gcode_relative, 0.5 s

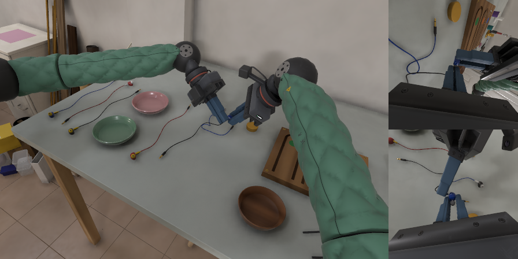R 947 45 71, -10 57 -82, 84 49 24, 15. L 917 63 75, -8 -82 -56, 6 -57 82, 3. Camera 468 -225 484, 57 50 -66, 69 -72 6

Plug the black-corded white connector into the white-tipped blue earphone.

T1 G91 G1 X0.3 Y0.5 Z-0.4 A0.0 B0.0 C0.0 S0.0
T2 G91 G1 X5.3 Y0.5 Z-0.4 A0.0 B-0.3 C0.0 S0.0
